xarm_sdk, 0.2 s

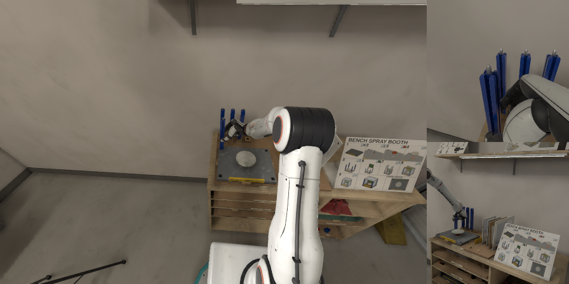R 764 163 158, 4 60 -80, 100 -2 3, 24, tips 22 35 176, 21 98 178, 9 62 102, -14 58 91, -31 56 82. Base. Camera 24 163 821, 72 6 -70, 8 -100 0
arm.set_servo_cartesian([763.8, 162.9, 158.3, 177.8, -37.1, 89.9])
arm.set_gripper_position(150)
arm.move_thumb(21.6, 34.8, 176.2)
arm.move_index(21.1, 98.4, 178.3)
arm.move_middle(8.8, 61.7, 102.2)
arm.move_ring(-14.3, 57.8, 91.1)
arm.move_little(-30.7, 56.4, 81.8)
base.move(0.0, 0.0, 0.0)

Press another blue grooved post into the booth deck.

arm.set_gripper_position(151)
arm.move_thumb(21.5, 34.7, 176.1)
arm.move_index(21.3, 98.0, 178.2)
arm.move_middle(8.8, 61.6, 105.6)
arm.move_ring(-14.2, 56.7, 93.6)
arm.move_little(-29.6, 55.2, 84.8)
